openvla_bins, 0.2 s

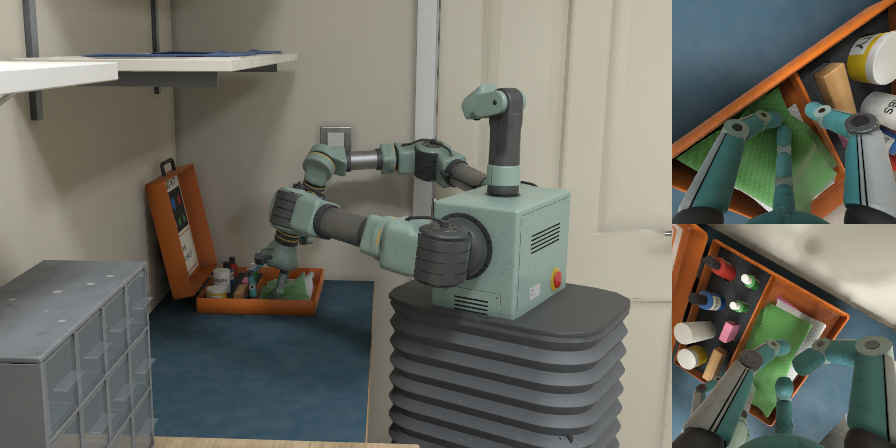R -107 49 2214, -29 86 41, 95 32 1, 9, tips 0 0 147, 16 9 108, -16 10 108. L -168 179 2076, -31 91 28, -95 -32 -1, 23, tips 0 36 147, 10 -5 146, -10 -6 147. Base. Camera 643, 0 -98 -21

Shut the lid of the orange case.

128 128 128 128 128 128 16 128 128 128 128 128 128 128 128 128 128 128 127 128 128 128 42 128 128 127 128 128 128 128 128 128 128 128 128
